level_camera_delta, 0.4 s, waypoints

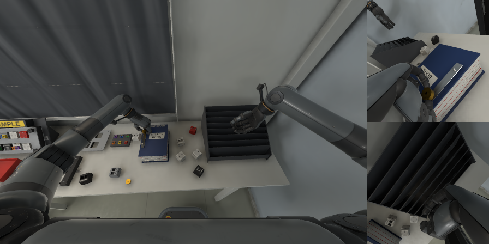R 249 470 374, -87 50 -3, 50 87 2, 13, tips 17 32 123, 25 62 125, 6 61 125, -14 62 121. L -234 622 434, 1 100 -1, -98 1 21, 12, tips 16 -25 108, 26 -64 109, 6 -44 67, -13 -41 60. Base. Head 0 50. Camera 722, 0 77 64, 100 0 0

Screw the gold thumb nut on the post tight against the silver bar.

R500500500500500500501t500500500i500500500m500500500r500500500 L500499501500491500504t500502500i501497500m500501504r500500504 B500500500
